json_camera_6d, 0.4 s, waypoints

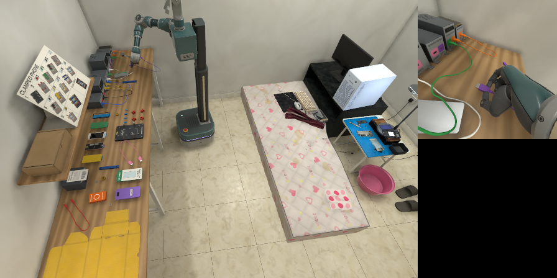R -715 -682 2101, -39 50 77, -4 -84 54, 4, tips 19 33 106, 18 59 109, 7 45 62, -10 42 56, -22 42 51. Base. Camera 1305, -1 -60 -80
{"arm": {"position": [-0.715, -0.682, 2.101], "rotation": [-0.919, -0.183, -0.349, -0.036, -0.844, 0.536], "gripper": 0.004, "thumb": [0.019, 0.033, 0.106], "index": [0.018, 0.059, 0.109], "middle": [0.007, 0.045, 0.062], "ring": [-0.010, 0.042, 0.056], "little": [-0.022, 0.042, 0.051]}, "base": [0.000, 0.000, 0.000]}

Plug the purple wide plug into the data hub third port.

{"arm": {"position": [-0.783, -0.637, 2.036], "rotation": [-0.913, -0.144, -0.382, -0.092, -0.840, 0.535], "gripper": 0.000, "thumb": [0.020, 0.042, 0.102], "index": [0.020, 0.049, 0.103], "middle": [0.007, 0.045, 0.062], "ring": [-0.010, 0.043, 0.056], "little": [-0.021, 0.042, 0.051]}, "base": [0.000, 0.000, 0.001]}
